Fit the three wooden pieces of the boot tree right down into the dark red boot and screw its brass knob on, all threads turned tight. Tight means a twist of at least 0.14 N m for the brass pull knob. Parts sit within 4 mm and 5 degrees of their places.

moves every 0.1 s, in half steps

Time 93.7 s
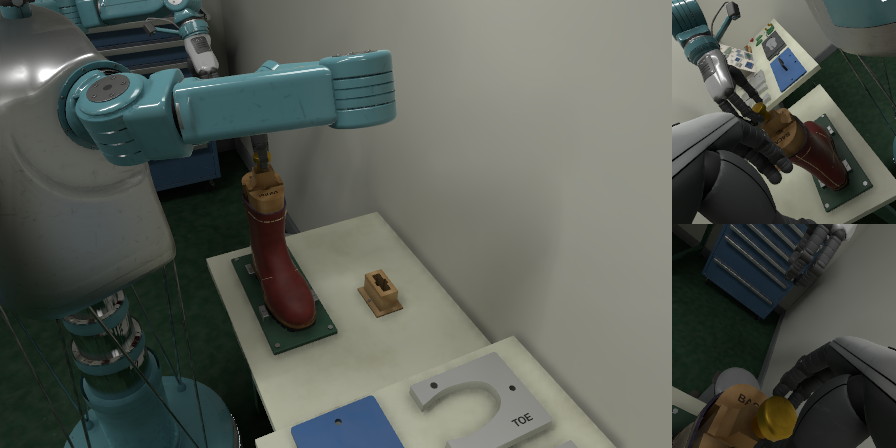C538 R463645489500600499473501596044t514518624i522577626m504576625e507570409 L428635535501600500444500583048t515484625i521421625m504422625e347597560

R502500504500438500500i500501500m500501500e496484509 Le499500502
R501500503500436500500i500499500e503524509 Le502508501
R499500502500432500500e508560505
R498498499500428500500e507572512
R499500497499418502500
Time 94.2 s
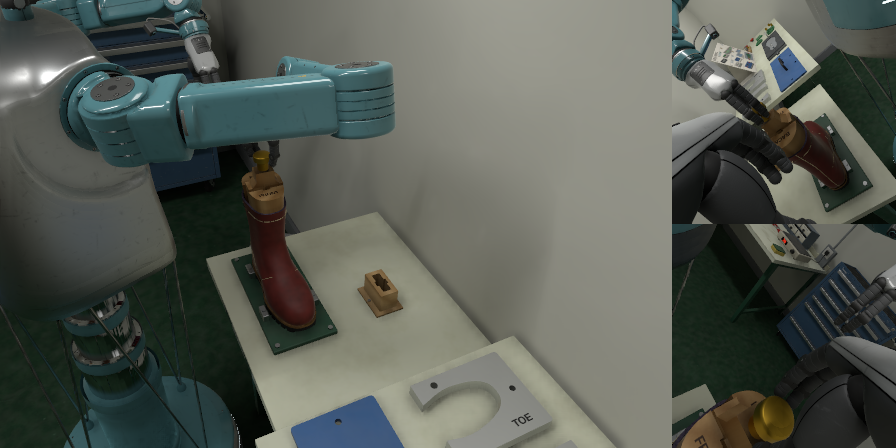C538 R463644490500600500428500570045t515517624i521577625m504577625e508578412 L428635535501600500444500583048t515484625i521421625m504422625e347598560

R498500499499406502500
R499500502502396501500
R499500502502392501500e481514588
R498500499500392500500
R498500499499394497500e467500591
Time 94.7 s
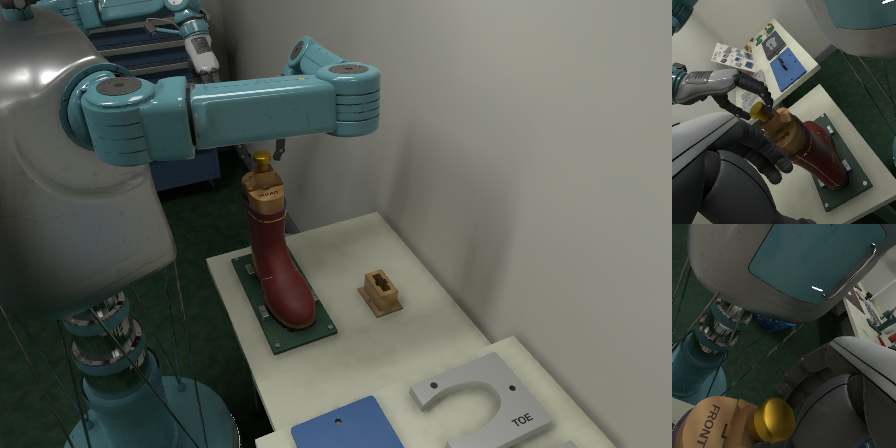C538 R463644490499600500402499479045t515517624i521577625m504577625e504584432 L428635535501600500444500583048t515484625i521421625m504422625e347598560

R500502500499394497500e461488589
R500502500501394498500
R500500500501394498500e459488569
R502500501501394498500e460482560
R502500501499394497500t500505500i500496500m500495500e459466555
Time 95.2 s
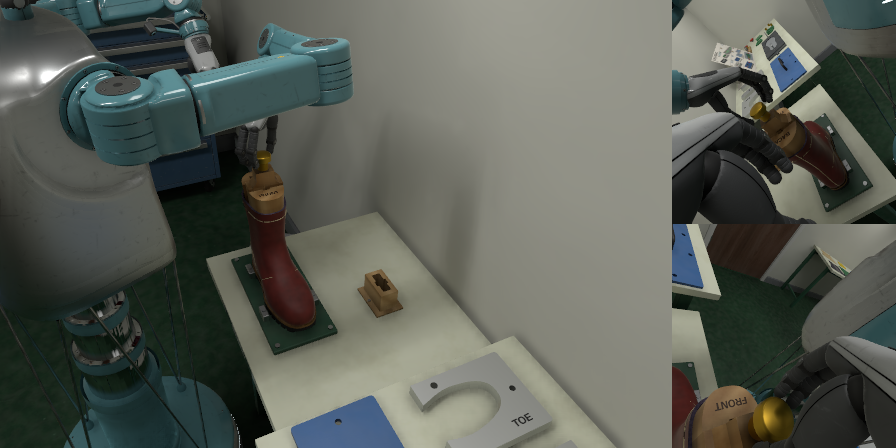C538 R463644490500600500460500408045t515517624i521577625m504577625e494582451 L428635535501600500444500583048t515484625i521421625m504422625e347598560

R500500500498394499500e461454544
R500498500500416500500i500496500m500495500
R499500497500456500500t500504500i500496500m500495500
R501502498i500496500m500495500
Rt500499500i500496500m500495500
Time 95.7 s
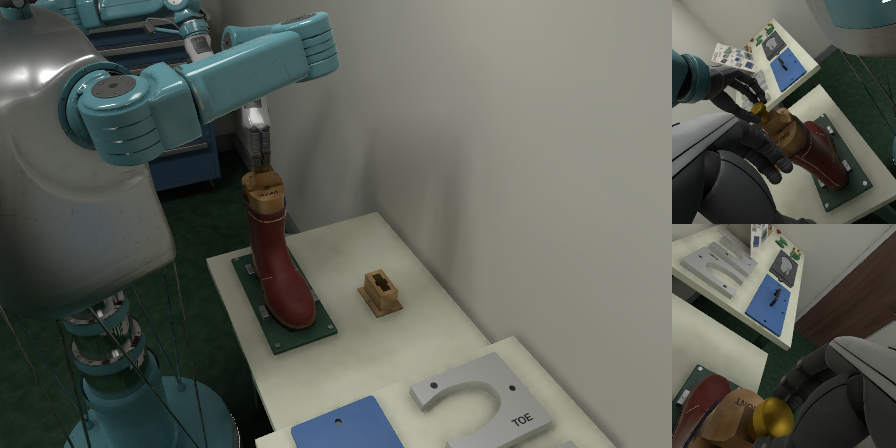C538 R463644489500600500517500402034t515522624i521571625m504570625e489576457 L428635535501600500444500583048t515484625i521421625m504422625e347598560

Ri500499500m500495500
R500500500500510500500t501505499i500498499m500499499
R500500500500548500500t502513498i499494499m500498499
R499502502500588500500t502518496i499491498m500496498e521508475
R500500500500610500500
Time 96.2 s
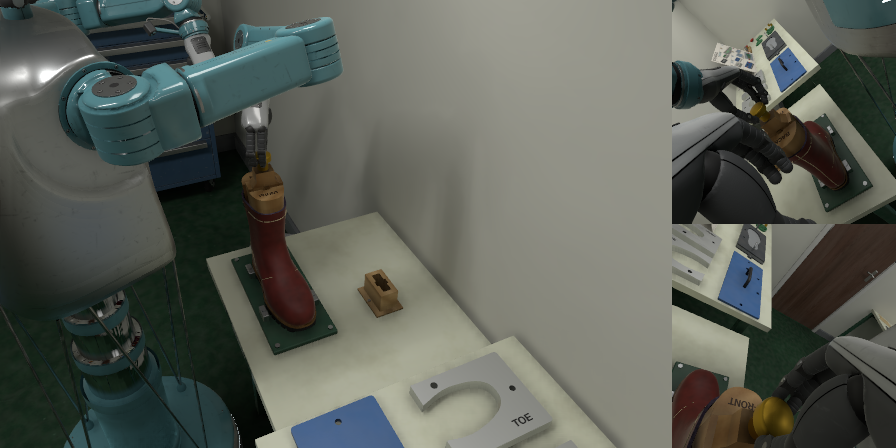C538 R463644490500600499485500401030t515523624i521570625m504568625e491577455 L428635535501600500444500583048t515484625i521421625m504422625e347598560

R501500498500616500500t502516496i500490497m501495498e542508444
R501500498500616500500t502517496i500489497
R501500498500616500500e546502423
R501500498502616501500i499490498m500495498
R501500498502616501500e540490402
